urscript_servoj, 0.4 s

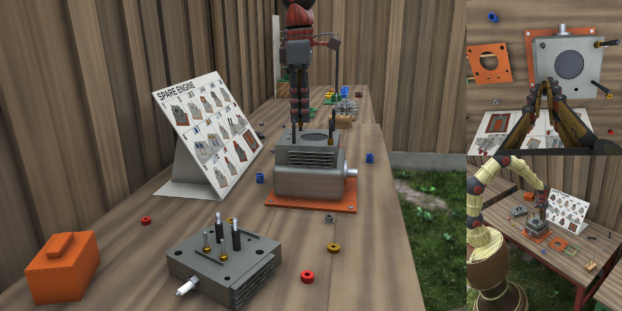R joints 12 19 31 93 0 37 -13, 571 -117 177, -1 0 -100, -1 100 0, 9. Torso joints 269. Base. Camera 446 755 381, 32 -89 -33, -95 -31 -7
servoj([0.2154, 0.3240, 0.5497, 1.6271, 0.0020, 0.6431, -0.2247])
rq_move(237)
set_torso([0.269])
set_base([0.000, 0.000, 0.0000])

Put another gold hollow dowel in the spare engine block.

servoj([0.2165, 0.3485, 0.5661, 1.6194, 0.0025, 0.6060, -0.2262])
rq_move(242)
set_base([0.000, 0.000, 0.0002])
